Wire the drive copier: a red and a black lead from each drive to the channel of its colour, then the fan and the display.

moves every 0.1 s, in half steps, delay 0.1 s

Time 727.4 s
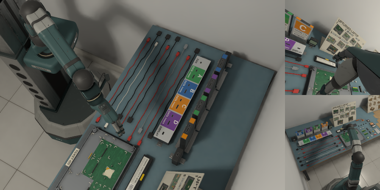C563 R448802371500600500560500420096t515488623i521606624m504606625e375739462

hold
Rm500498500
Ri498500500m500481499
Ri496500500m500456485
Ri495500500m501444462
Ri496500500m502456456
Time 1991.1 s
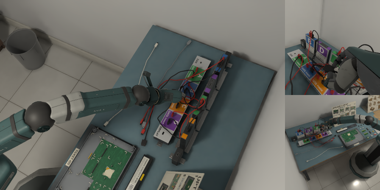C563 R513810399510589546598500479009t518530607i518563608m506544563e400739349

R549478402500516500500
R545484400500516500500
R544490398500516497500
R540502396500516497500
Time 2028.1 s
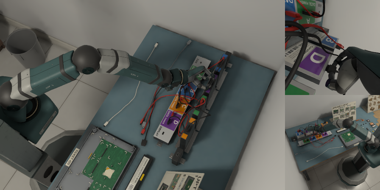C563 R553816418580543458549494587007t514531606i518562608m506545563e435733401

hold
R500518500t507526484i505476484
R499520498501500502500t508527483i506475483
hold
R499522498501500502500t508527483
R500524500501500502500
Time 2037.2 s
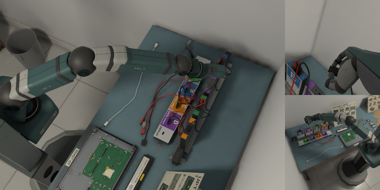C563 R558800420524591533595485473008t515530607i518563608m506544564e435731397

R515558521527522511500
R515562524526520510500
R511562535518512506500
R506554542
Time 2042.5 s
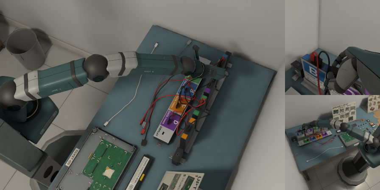C563 R560821435519587546593500462009t518530606i518564608m506544567e440749403

Rm500500506
Rt499498500m500500504
hold
Rt500499500
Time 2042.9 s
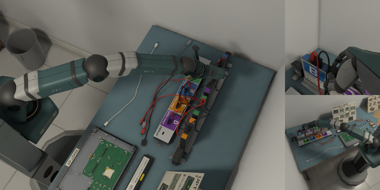C563 R560821435519587546593500462012t517528606i518566608m506544574e440749403

R500500500m500500501
R498500494
R497500490m500500501
R496500488500500500500
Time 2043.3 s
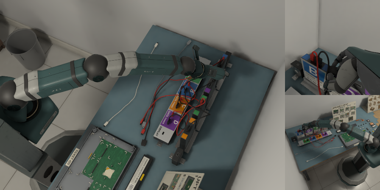C563 R559821434519587546593500462013t517527606i518566608m506544574e440748402

R496500488
R497500493500500500500
hold
R499500498500500500500t499500500
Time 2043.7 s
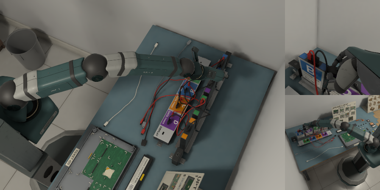C563 R559821433519587545592499462013t518527606i518567608m506544575e439746402

Rt499505500i500495500
hold
Ri500494500
Rt499501499i500498499m500500499
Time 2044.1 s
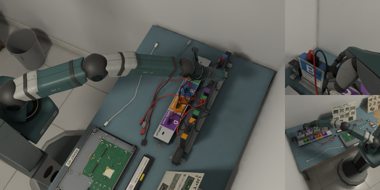C563 R559821433519587545592499462010t518529607i517564609m506544575e439746402

Rt499504498i501496498m500500498
Rt499507496i501493496m500500497
Rm500500497
Rt499508497i501493497m500500497
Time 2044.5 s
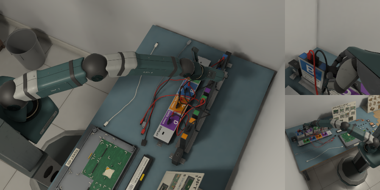C563 R559821433519587545592499462009t519529607i518562608m506544572e439746402

Rm500500497
Rm500500497
Rm500500497
hold
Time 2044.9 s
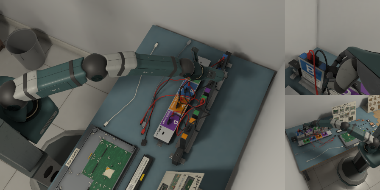C563 R559821432519587545592499462008t519529607i518562608m506544568e439746402

Rm500500497
Rt500509496i502492497m500500497
Rt500510495i502491496m500500497
Rm500501497
hold
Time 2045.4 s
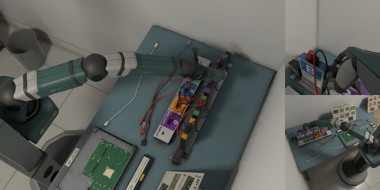C563 R559821432519587545592499462008t519529607i518562608m506544564e439746401

hold
hold
R499486493
R495470484
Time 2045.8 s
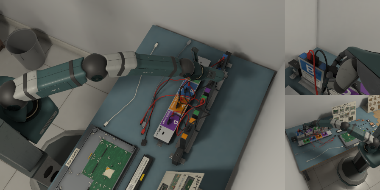C563 R559821432519587545592499462009t520529607i518562608m506545563e439746401

R484452474497500500500
R476446473496498498500t499507497i500493497
R478458482488490494500t499505498i500495498
R484478490478480492500
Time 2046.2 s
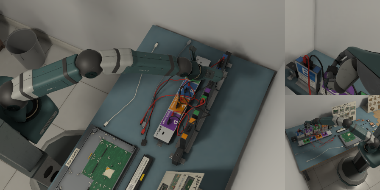C563 R555811427520589542593495464009t518530607i518563608m506545563e436733399

R489496496475476492500
R494502499474476490500
R496504501474476490500
R496504501474476490500
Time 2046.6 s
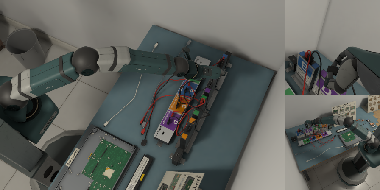C563 R553811426521594528597484483009t518530607i518563608m506545563e434731399

R496506498474476490500
R496506498474476490500
R497504500474478490500
R497504500476478489500
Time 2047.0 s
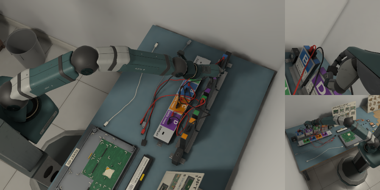C563 R552812425524596513597475504009t518530607i518563608m506545563e434730399

R497504497473478489500
R497504497473478489500
R497504497473478489500
R497504497473478489500
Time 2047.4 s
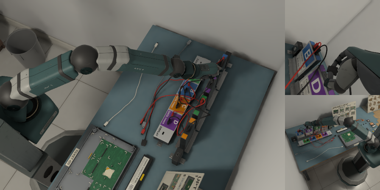C563 R552813423531595498592470526009t518530607i518563608m506545563e434729400

R499502496473480489500
R499502496473480489500
R499502496471480490500
R499500496471480490500
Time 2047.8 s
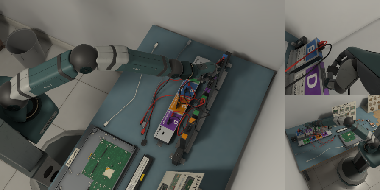C563 R552813422540590485584470545009t518530607i518563608m506545563e433729400

R499500496471480487500
R499500496471480487500
R499498496471482490500
R499498496471482490500
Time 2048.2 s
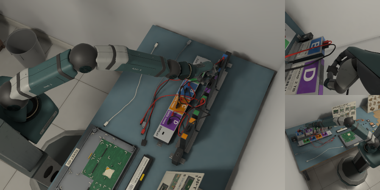C563 R553813421551582473574475563009t518530607i518563608m506545563e433728400

R499496496470482488500
R499496496470482488500
R499496496470482488500
R499496496470484488500
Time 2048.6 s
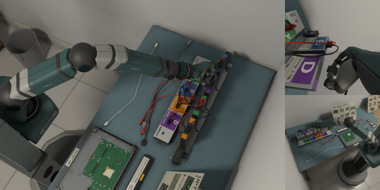C563 R553812419562569463562485577009t518530607i518563608m506545563e432727401

R499496496471484487500
R499498496470484488500
R499500496469484487500
R500506497471486487500
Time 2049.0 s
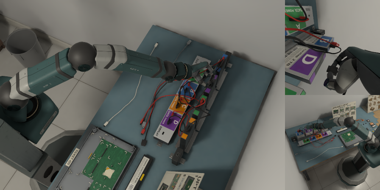C563 R553810418573554458552498586009t518530607i518563608m506545563e432727401

R499524498481490492500
R500538500
R500528500
hold
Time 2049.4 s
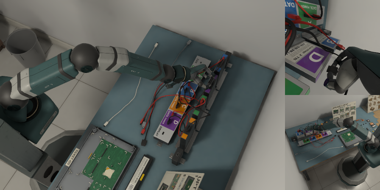C563 R553816418576548456548504588009t518530607i518563608m506545563e434731401

hold
hold
R500502500
R500504500
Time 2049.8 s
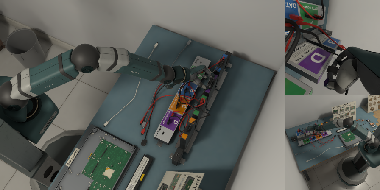C563 R553816418576548456548503588009t518530607i518563608m506545563e434731401

R499504498
R499504498
R499502496
R498502494
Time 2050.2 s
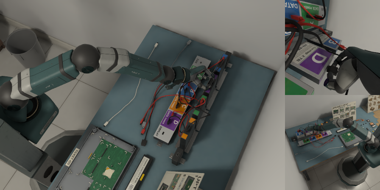C563 R553817418576548456548503588009t518530607i518563608m506545563e434731401

R498502494500500500500
R499500496
hold
hold
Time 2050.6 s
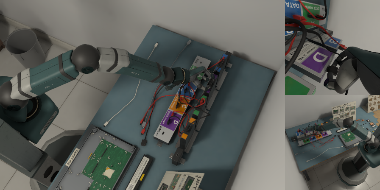C563 R553817417576548456548504587009t518530607i518563608m506545563e434731401

R503500500
R504500502
R504500505
R504500505
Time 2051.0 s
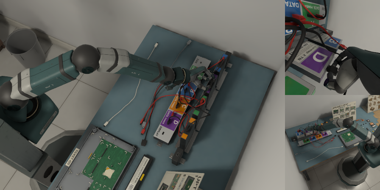C563 R553817417576548456548504587009t518530607i518563608m506545563e434731401

R501500504
R501500504
hold
R501502504
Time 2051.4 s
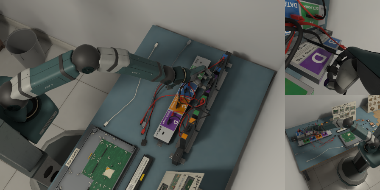C563 R554817418576548456548503588009t518530607i518563608m506545563e434732401

hold
Rm500500501
Rt501506497i501493497
Rt501507497m500501500
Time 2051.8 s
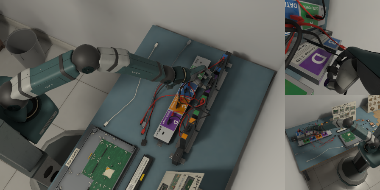C563 R553817418576548456548503588009t517530607i518563608m506545563e434732402

Rt501509496i501491496m500500499
R500504500503502497500t501511495i502490495
R499504498509504495500i502489495
R499506498512504493500
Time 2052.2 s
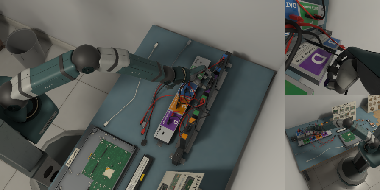C563 R553817418576548457549500587009t517530607i518562608m506545563e434732402

R499508498511504494500
R499506498507502497500
hold
hold
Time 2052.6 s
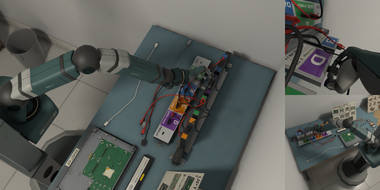C563 R553817418577548458551493586009t517530607i518562608m506545562e435732401

R500500500495498504500
R500496500491498505500
R500496497489496506500
R499498496491496505500t501508497i501492497
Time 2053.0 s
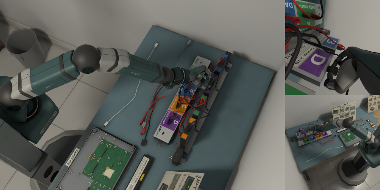C563 R553817418577548457549499587009t518530607i518562608m506545562e434732401

R499502496493498503500t501506498i501495498
R500504497
R500504500498500501500
R500506500i501494497
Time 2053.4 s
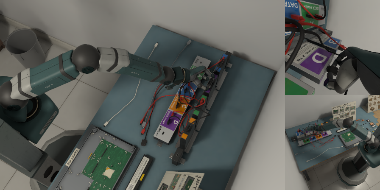C563 R553817418576548456548503588009t518530607i518563608m506545562e434731401

R501506502500500500500t500507497i501493497
R501506502502500499500t501508496i502492496
R501506502504502499500t501509496i501491496
R501508502507502497500t502510496i502490496
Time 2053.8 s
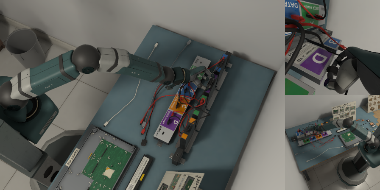C563 R553817418576548457549501587009t518530607i518563608m506545562e434732401

Rt502511495i502489495
hold
hold
R500506500504502499500
R499506498509504495500
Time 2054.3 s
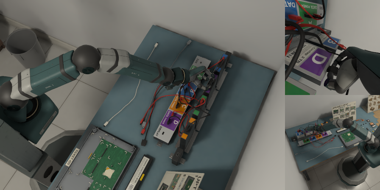C563 R553817418577548457550499587009t518530607i518562608m506545562e435732401

R499508498509504495500
R500508497507502497500
hold
R500508500
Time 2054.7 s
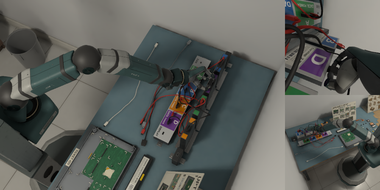C563 R553817418577548458551492585008t517530607i518562608m506545562e435733401

R500508500500500500500
hold
R500508500498500501500
R500506500493498503500
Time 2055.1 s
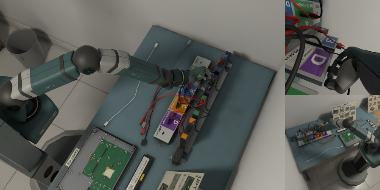C563 R553817418577548458551492585008t517530607i518562608m506545562e435733401

R500506500485494507500
R500504500480494511500
R499504498480492511500
R499502498480492511500
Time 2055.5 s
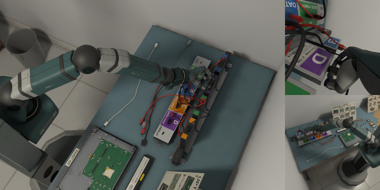C563 R553817418576547456548503588008t518530607i518563608m506545562e434732401

R499502498482492509500
R499502498488494504500
Rt500508497i501492497
R499500498498500501500t500505498i501495498
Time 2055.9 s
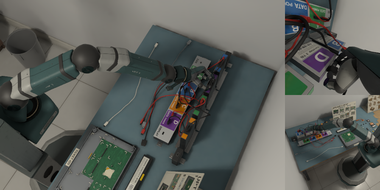C563 R553817417576546455543515589008t519530607i518563608m506545562e434731401

hold
R500500500
hold
R503500500t500504498i500495498m500500501
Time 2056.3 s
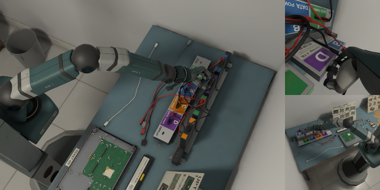C563 R553817417576547455543516589009t519530607i518563608m506545562e434731401

Rt500503499i500496499m500500502
R503500497m500499503
R504498499m500499503
R504496499t500503499m500499503
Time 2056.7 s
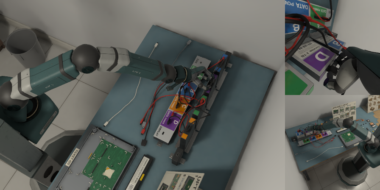C563 R553817417576547455543516589009t519530607i518563609m506544565e434731401

R504492499
R506488501
R506488501
hold
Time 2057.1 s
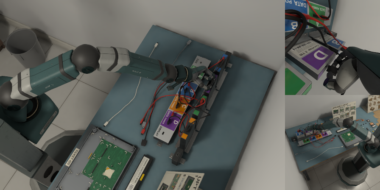C563 R554816417576546455544516589009t519529607i518563609m506544567e434731401

hold
hold
R496480501i501496498m500500501
R491458505
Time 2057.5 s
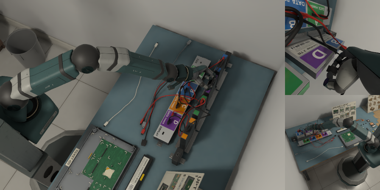C563 R555815417576547455544516589009t519529607i518563609m506544567e434730401

R473440511502498499500t499504498i501495497m500500499
R451440519504498502500
R432454521511502504500
R424476521519506508500t500505498i501495498m500501499
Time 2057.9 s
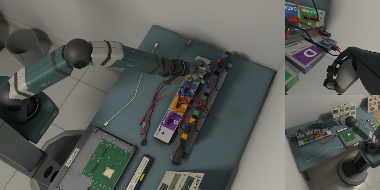C563 R547803420576548457543513589008t518529607i518563608m506544567e426717402

R431504517527512511500t500506498i501494498m500501498
R443522513531514513500m500501498
R452532511531516513500t500507497i501493497m500501497
R456534510531518513500t500508497i501492497
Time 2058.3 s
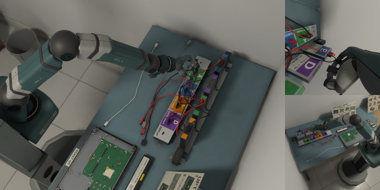C563 R533805424569562461550499587009t518530607i518563608m506545565e421711402

R458532508531518513500
R458532508530518514500
R458530508530518514500
R458530508530518514500t500506497i501493497
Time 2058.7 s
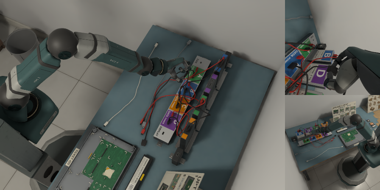C563 R523812426557576469561486578009t518530607i518562608m506545563e419709403

R458528508530518514500t500504498i501495498
R458526508529518513500i501496498m500499501
R456524510530520512500m500499502
R455524508531520513500
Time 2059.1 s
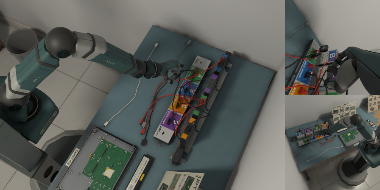C563 R514819428545587480573477564009t518530607i518563608m506545563e418708403

R457524507530520514500m500500502
R455522505527520514500
R455520505529520513500
R455520505529520513500
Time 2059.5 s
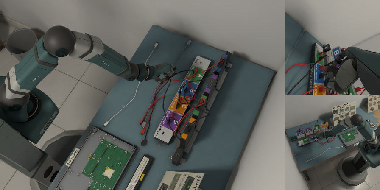C563 R504824430535594493584472546009t518530607i518563608m506544565e417707404

R455518505529520513500
R455516505528522516500
R457514504527522514500
R457514504527522514500
